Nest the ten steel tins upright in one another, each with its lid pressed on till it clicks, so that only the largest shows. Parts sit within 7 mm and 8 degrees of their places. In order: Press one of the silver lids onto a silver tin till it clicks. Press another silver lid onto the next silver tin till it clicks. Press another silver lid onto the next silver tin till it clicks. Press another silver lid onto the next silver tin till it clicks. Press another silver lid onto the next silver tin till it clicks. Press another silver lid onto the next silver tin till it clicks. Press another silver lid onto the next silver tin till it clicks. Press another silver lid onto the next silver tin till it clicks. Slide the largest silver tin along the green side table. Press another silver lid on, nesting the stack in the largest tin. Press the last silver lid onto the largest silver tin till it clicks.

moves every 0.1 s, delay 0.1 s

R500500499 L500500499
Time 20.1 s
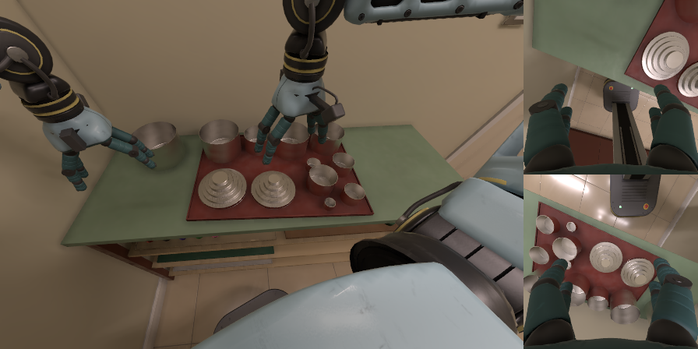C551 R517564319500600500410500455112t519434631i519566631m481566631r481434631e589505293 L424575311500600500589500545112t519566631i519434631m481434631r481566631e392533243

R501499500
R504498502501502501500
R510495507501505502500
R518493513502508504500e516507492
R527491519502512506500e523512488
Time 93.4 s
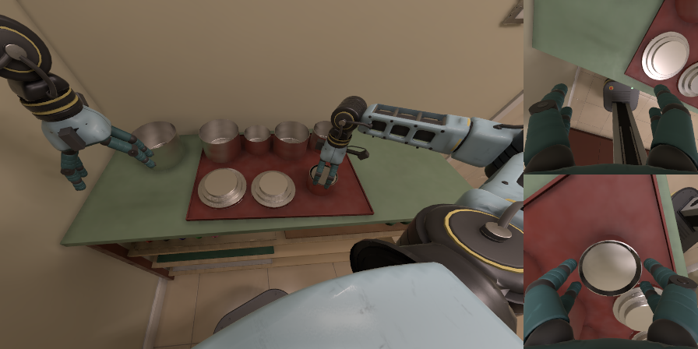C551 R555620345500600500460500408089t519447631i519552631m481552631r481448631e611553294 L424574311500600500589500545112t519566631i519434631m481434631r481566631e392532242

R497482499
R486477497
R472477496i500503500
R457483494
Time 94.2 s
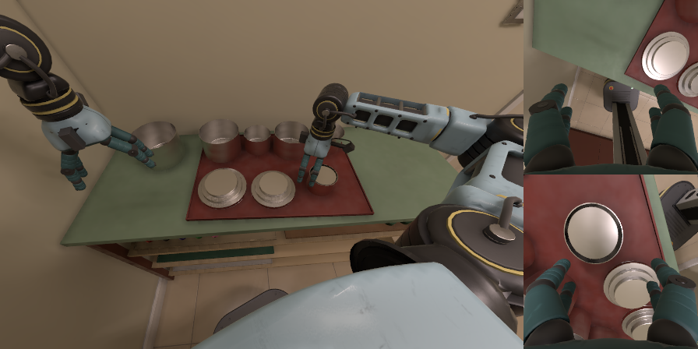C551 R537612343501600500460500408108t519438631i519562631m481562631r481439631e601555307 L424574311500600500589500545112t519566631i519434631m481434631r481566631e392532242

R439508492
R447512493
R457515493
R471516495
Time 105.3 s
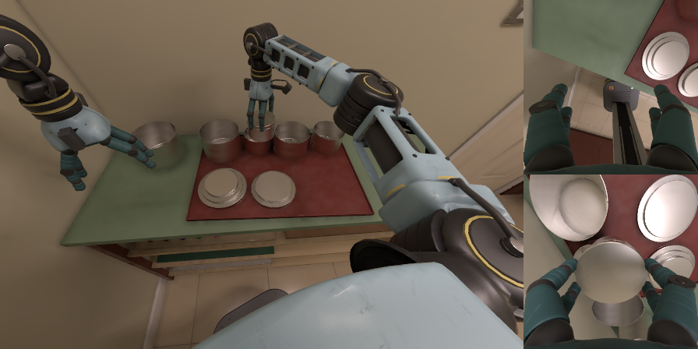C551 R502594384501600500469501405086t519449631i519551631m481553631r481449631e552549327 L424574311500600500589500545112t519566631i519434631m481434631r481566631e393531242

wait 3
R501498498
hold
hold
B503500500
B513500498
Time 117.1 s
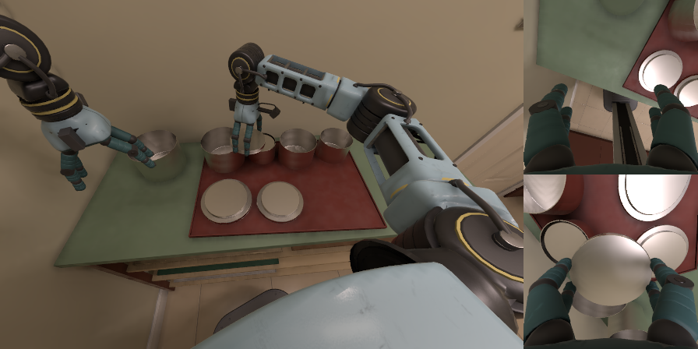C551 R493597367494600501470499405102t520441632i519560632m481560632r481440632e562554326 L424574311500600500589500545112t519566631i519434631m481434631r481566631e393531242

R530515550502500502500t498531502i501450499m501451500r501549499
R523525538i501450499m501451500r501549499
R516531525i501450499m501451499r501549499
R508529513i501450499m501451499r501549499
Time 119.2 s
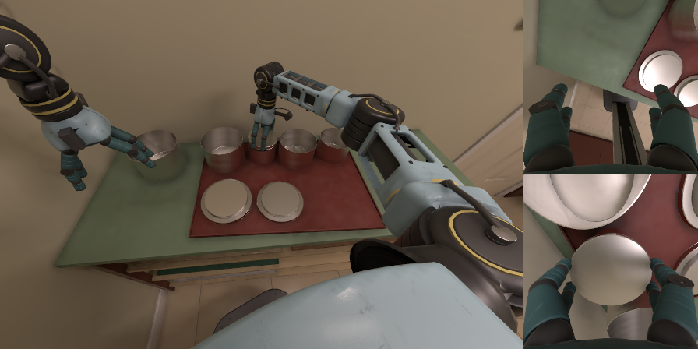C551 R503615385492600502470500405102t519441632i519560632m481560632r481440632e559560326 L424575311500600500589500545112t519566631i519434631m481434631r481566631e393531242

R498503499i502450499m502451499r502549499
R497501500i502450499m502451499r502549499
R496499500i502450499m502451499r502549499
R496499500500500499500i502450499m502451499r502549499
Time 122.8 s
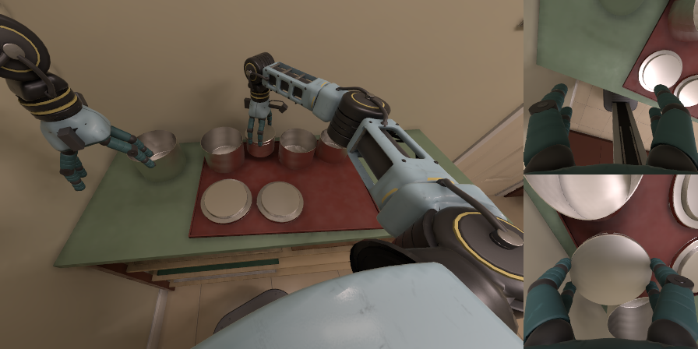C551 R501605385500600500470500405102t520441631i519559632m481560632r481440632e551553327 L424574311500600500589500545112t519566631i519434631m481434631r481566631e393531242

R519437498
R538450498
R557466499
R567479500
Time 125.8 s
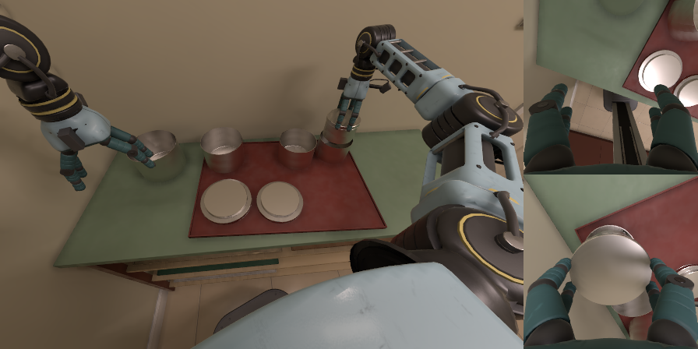C551 R575595387500600500470500405102t520441631i519559632m481560632r481440632e593551313 L424574311500600500589500545112t519566631i519434631m481434631r481566631e392531242

R499523499
R499529498
R499531498
R499532498
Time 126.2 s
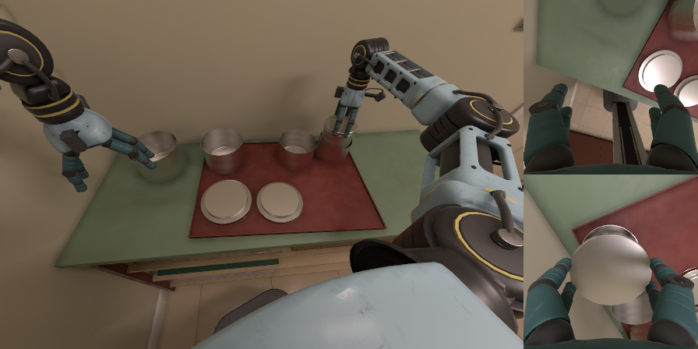C551 R574604387500600500470500405102t520441631i519559632m481560632r481440632e594554313 L424575311500600500589500545112t519566631i519434631m481434631r481566631e392532242

R500530498
R500523498
R500515498
hold
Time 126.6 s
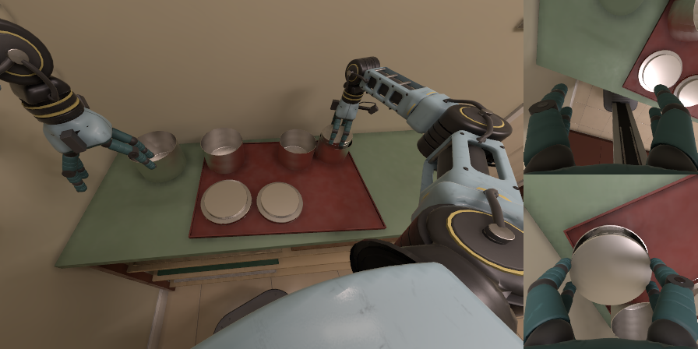C551 R574613387500600500470500405102t520441631i519559632m481560632r481440632e594556313 L424575311500600500589500545112t519566631i519434631m481434631r481566631e392532241

R499501498
hold
hold
R499500498t499523503i500463502m500463502r500537502
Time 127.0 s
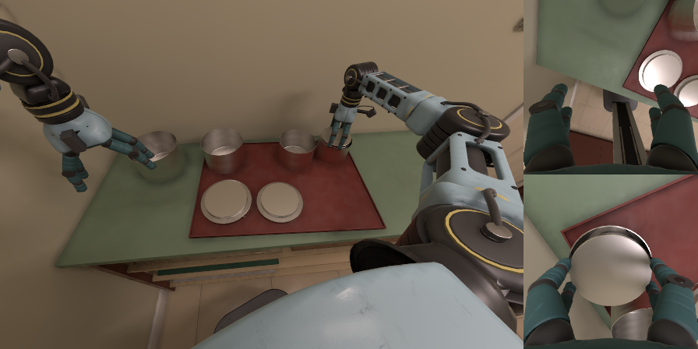C551 R574616388500600500470500405102t520441631i519559632m481560632r481440632e594557313 L424575311500600500589500545112t519566631i519434631m481434631r481566631e392532242

Rt500508502i500488503m500488503r500512503
Rt500499500i500501500m500501500r500499500
R500499498500500499500t500497500i500503500m500503500r500497500
Rt500495500i500504499m500504499r500495499
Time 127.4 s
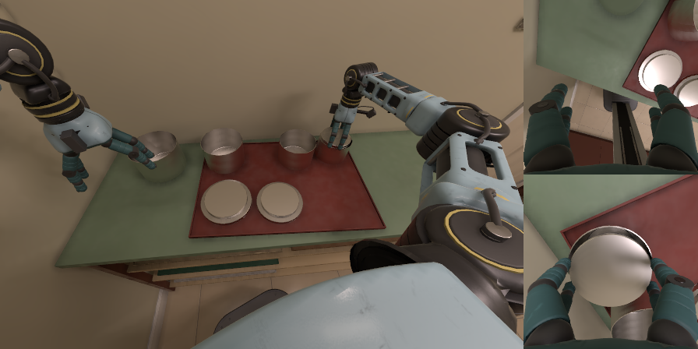C551 R574616388500600500470500405106t520439631i519561632m481562632r481438632e594557313 L424575311500600500589500545112t519566631i519434631m481434631r481566631e392532242

Rt499493499i500506498m500506498r500494498
Rt499495499i500504499m500504499r500496499
Ri500503499
Rm500501500
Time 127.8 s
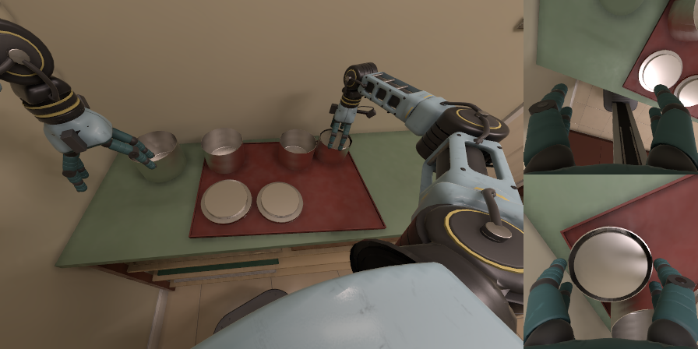C551 R575616388501600500470500405112t519432630i519567630m481567630r481433630e594557313 L424575311500600500589500545112t519566631i519434631m481434631r481566631e392532242

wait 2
Lt500502499i500498499m500498499r500502499
Lt500509496i500491496m500491496r500509496
Lt500519489i500481489m500481489r500519489
Rt499500500 Lt500524484i500476484m500476484r500524484
Lt500519486i500479485m500479485r500520485
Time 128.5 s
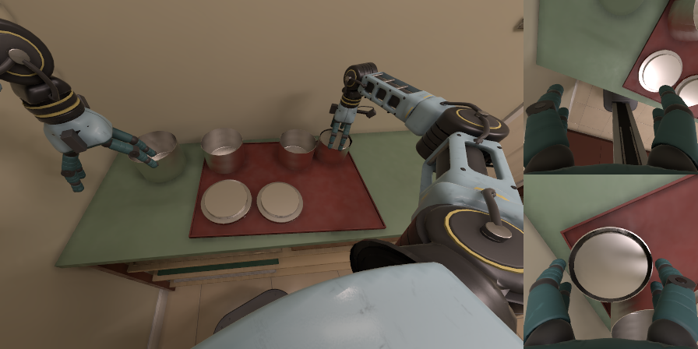C551 R575616388501600500470500405112t519432630i519567630m481567630r481432630e594557313 L424575311500600500589500545112t519580624i519422625m481422625r481578625e392532242

Li500487490m500487490r500513490
hold
hold
hold
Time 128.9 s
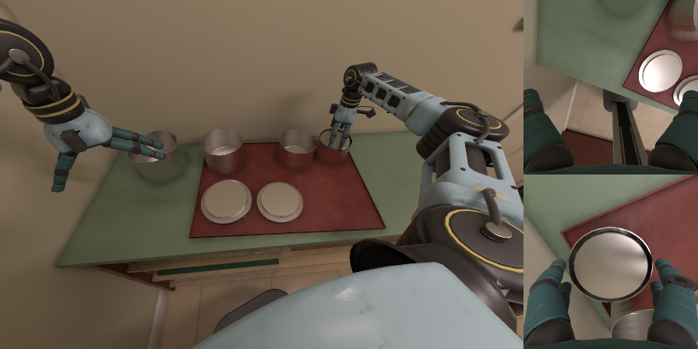C551 R575616388501600500470500405112t518432630i519567630m481567630r481432630e594557313 L424575311500600500589500545112t519594613i519406613m481406613r481595613e392532242

R497493496500499501500t500513501i500486501m500489501r500513501 L505501499499497500500t500487509i500513509m500513509r500487509
R495488493501498501500 L510504499499493499500r500486509
R490483488501495503500t500512500i500487500m500487500r500512500 L518507500498488498500t500487508
R487482484501492504500t500511500i500489500m500489500r500510500 L524510501497485498500t500490506i500510506m500510506r500489506
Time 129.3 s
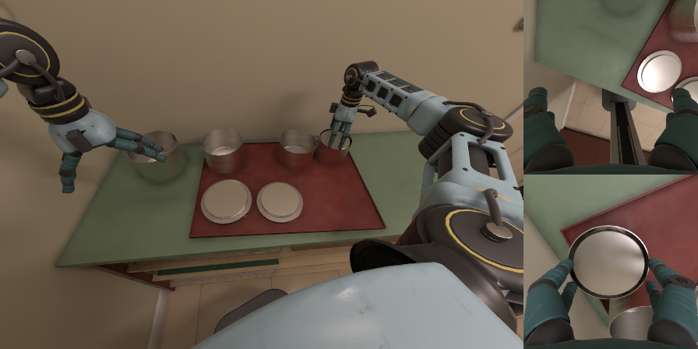C551 R573613386500600501472501404093t518445631i519554631m481557631r481444632e595556312 L427577311501600499586500550112t519581622i519417621m481417621r481583621e393532243

R483482480501489505500t500511500i500488500m500489500r500511500 L529512501496482497500t500490506i500510506m500510506r500489507
R481483477501487506500t500511500i500488500m500488500r500511500 L533514502496479497500t500487507r500488508
R479485475501487506500t500511500i500488500m500489500r500511500 L534515502496478496500t500488505i500514507m500514507r500489507
R478487474501486507500t500511500i500488500m500489500r500511500 L535516502496477495500t500489503i500513505m500513505r500488504
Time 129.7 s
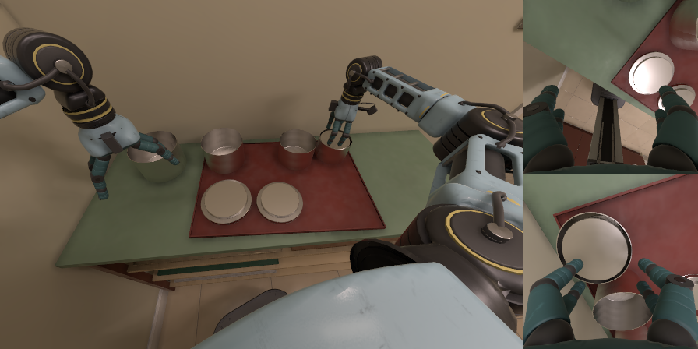C551 R568608380494600502484501401066t518459631i519541631m481544631r481456632e600555308 L437581312504600494574500568112t519567630i519427627m481427627r481570629e397533248

R478488474500486507500t500510500i500490500m500489500r500511500 L535516502496477495500t500489501i500512504m500512504r500487502
R478490474500486507500t500505500i500495500m500490500r500510500 L535515502497477495500t500487501i500510502m500510502r500489501
R478491475499486507500t500504500i500496500m500495500r500505500 L535516502497477495500t500487500i500514501m500514501r500487500
R479492475499487507500t500502499i500497499r500502499 L535516501497477494500t500488500i500512500m500512500r500488500
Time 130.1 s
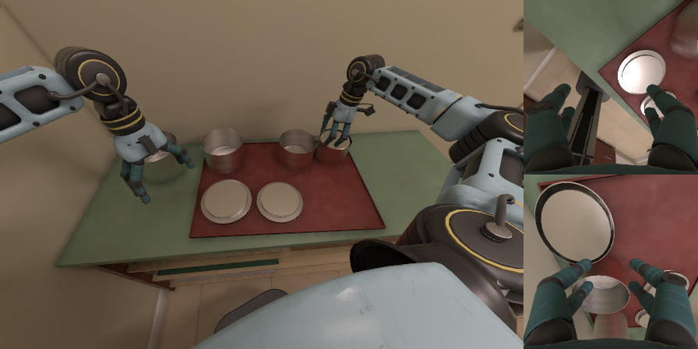C551 R560605372487599501499501400049t518468631i519533631m481533631r481467632e604554304 L448586313511599492554500584094t519552631i519442631m481442631r481556631e400535253

R479493475499486507500t500508498i500489498m500491498r500509498 L535516501498478494500t500489500i500511500m500511500r500488500
R479494474499486507500t500501500i500499500m500498500r500501500 L535516501498478494500t500488500i500511500m500511500r500488500
R478495474499486506500 L535516501498478494500t500488500i500511500m500511500r500488500
R478495475499486506500t500497501 L535516502499477494500t500490500i500511500m500511500r500488500
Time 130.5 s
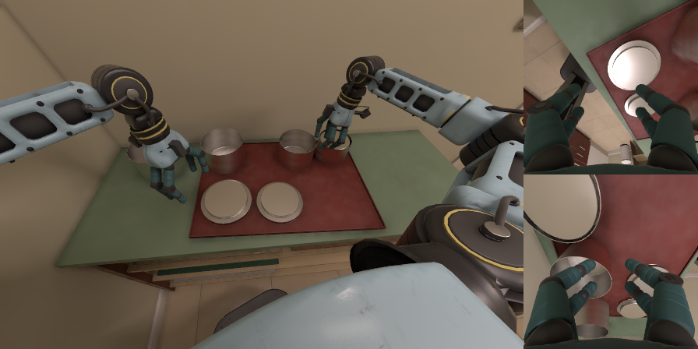C551 R554603364480598498515501401041t518471631i519529631m481529631r481470631e606553301 L460591314519598493532500595065t519537631i519456631m481456631r481542631e403537257

R478496475498487507500 L535517502499477494500t500495500i500511500m500511500r500489500
R479497475498487507500t500499500m500501500 L535517501500477494500t500497500i500510500m500510500r500495500
R479499475498487507500 L535517501500477493500i500505500m500505500r500496500
R479500475498486506500 L535517501500477493500i500501500m500501500r500499500
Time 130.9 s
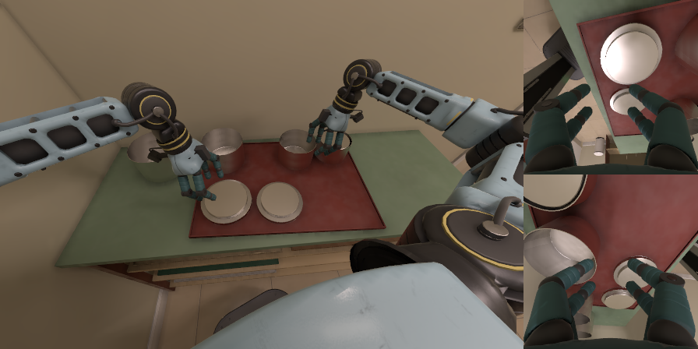C551 R547602357473596493529501404045t518469631i519530631m481531631r481469631e607553299 L472597315526596498506500600049t519531631i519467631m481467631r481533631e405539259

R478502475497486506500 L535518501500477493500t500496499i500505499m500505499r500493499e510503507
R478503475497486506500 L535519501501477494500t500499500i500501500m500501500r500499500e511501507
R478505476497486506500 L535519501502477494500t500501500i500502500m500502500
R479507476497486506500 L535519501502477494500r500501500
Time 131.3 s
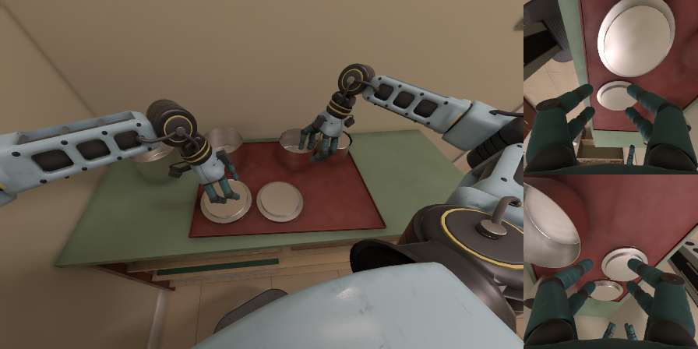C551 R540603349469594485543500410045t518469631i519530631m481531631r481469631e607553299 L483602316532595506481500598045t519530631i519468631m481468631r481530631e409539262

R478511475496487506500 L535519501502477494500t500501500
R478516475496487506500 L535520501503478494500
R479522477496487506500 L536522501503478494500
R481527479497488505500e495504508 L535522501503478494500
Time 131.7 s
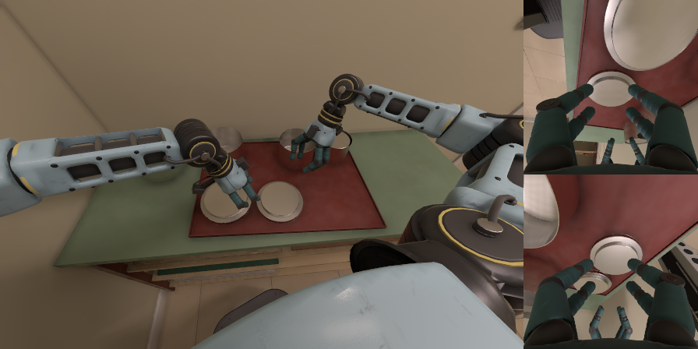C551 R533607342466591477556500417045t518469631i519530631m481531631r481469631e606555301 L495609318535592517457500590046t519531631i519469631m481469631r481531631e415540265

R486529484498491504500e495503507 L532522500503480494500
R491527489 L527521500503483495500
R495522493499497501500 L519519499503487497500
R498516495 L512516499502491498500
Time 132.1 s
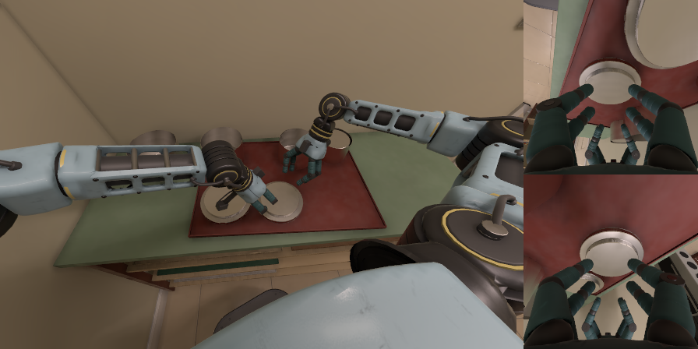C551 R529616338465589472563500422045t518469631i519530631m481531631r481469631e605555302 L504616318535590526440500580046t519531631i519469631m481469631r481531631e421540268

R499509497 L506510499
L503505499
hold
hold
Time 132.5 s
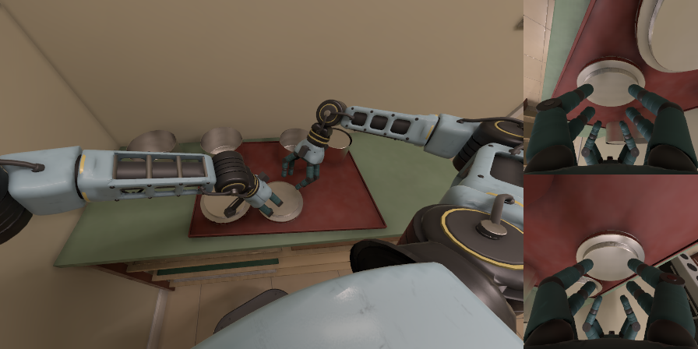C551 R529619337465589471563500423045t518469631i519530631m481531631r481469631e604556303 L506619318535589529437500577046t519531631i519469631m481469631r481531631e423541269

hold
hold
hold
R500500500 L499499498
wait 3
R499510499 L499510499
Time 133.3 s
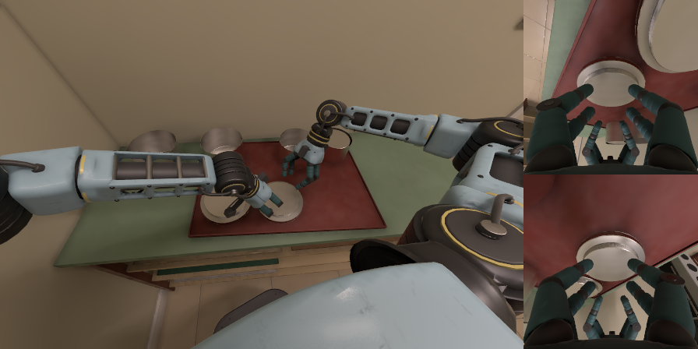C551 R529619337465589471563500423045t518469631i519530631m481531631r481469631e604556303 L506618318535589529437500577046t519531631i519469631m481469631r481531631e423540269

R499520498 L500521500
R499528498 L500529500
R499529498 L500530499
R499524499 L500525499
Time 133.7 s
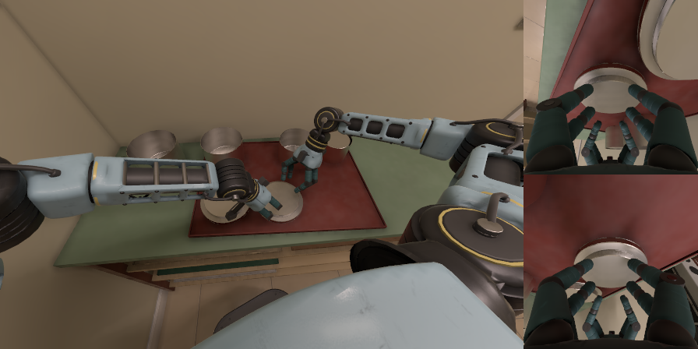C551 R529626337465589471563500423045t518469631i519530631m481531631r481469631e603558304 L506626318535589528437500577046t519531631i519469631m481469631r481531631e425545270

R500518498 L500518498
R500510498 L500510498
hold
hold
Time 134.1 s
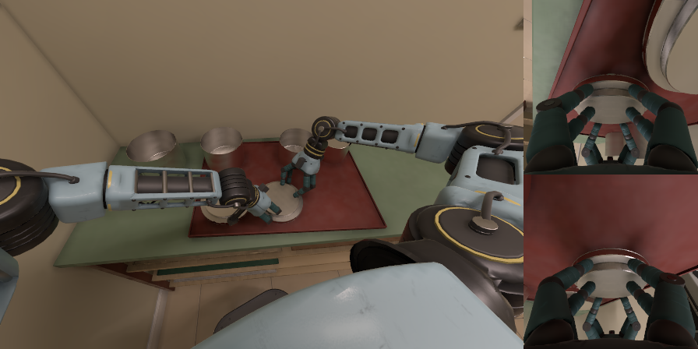C551 R529631337465589471563500423045t518469631i519530631m481531631r481469631e603559304 L506631318535589529437500577046t519531631i519469631m481469631r481531631e425547271

hold
R496500496i500501500 L503500502
R493500494 L506500504
R491500492 L508500506
R492501493 L508501506
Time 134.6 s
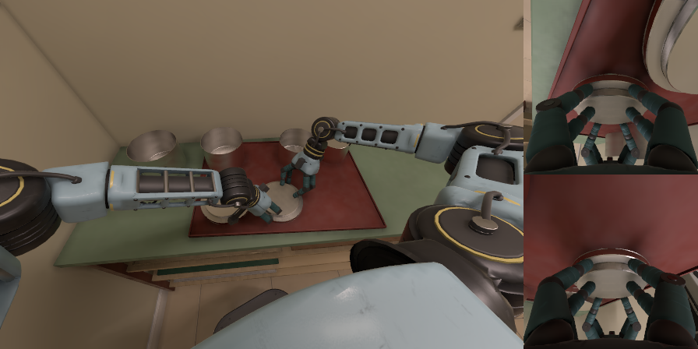C551 R528631337465589472563500423046t518469631i519531631m481531631r481469631e603559305 L507631319535589528437500577046t519531631i519469631m481469631r481531631e427548272

R494501495
R496500496 L503500502
R496497496 L503497501i500501500
R496493496 L502493501
